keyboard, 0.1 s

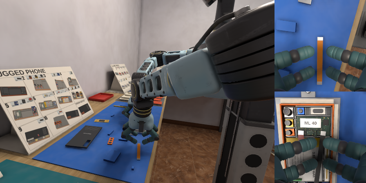R 2 309 706, -7 96 -29, -98 0 22, 7, tips 19 -12 109, 19 11 109, -19 12 109, -19 -12 109. L 26 296 511, 0 95 30, 100 0 -2, 15, tips 19 15 109, 19 -15 109, -19 -16 109, -19 16 109. Base. Camera 326, 1 21 98, 100 -6 0

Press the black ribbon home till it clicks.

R> r2
